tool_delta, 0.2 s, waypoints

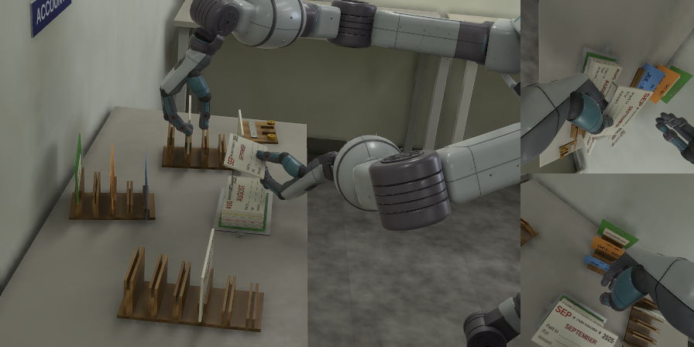R -90 694 1721, 36 93 -2, -93 36 -3, 15, tips 22 41 153, 33 76 155, 9 76 154. L 66 773 1723, -76 -18 62, 26 -96 4, 0, tips 21 -48 153, 29 -67 155, 5 -67 154. Base. Camera 907, 4 42 91, 100 -8 0

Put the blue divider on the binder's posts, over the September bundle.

R502530504480499497501t500500500i500500500m500500500 L496489495516498489500t505464482i500523489m501512494 B500500500
